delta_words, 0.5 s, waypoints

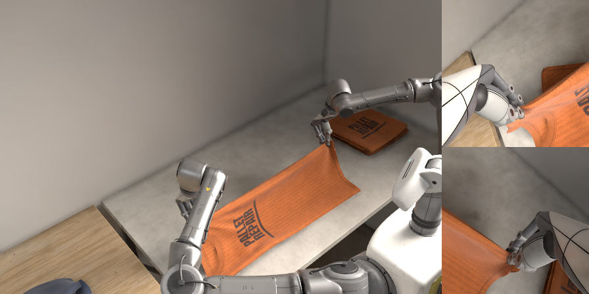R 320 1037 1372, 22 93 -28, -58 36 73, 0, tips 17 42 135, 26 55 136, 4 53 135, -11 52 131. L -156 1036 1002, 22 94 -28, 58 -35 -74, 0, tips 17 -40 135, 26 -54 136, 7 -56 136, -11 -51 132. Base. Camera 1195, -5 60 80, 100 8 0

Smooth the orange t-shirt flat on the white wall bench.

R left 12 down 30 away 15 tipaway 0t505541478i492475487m501488493r500500500 L left 13 down 30 away 16 tipnear 1t506457477i492525487m499514493r500500500 B500500500
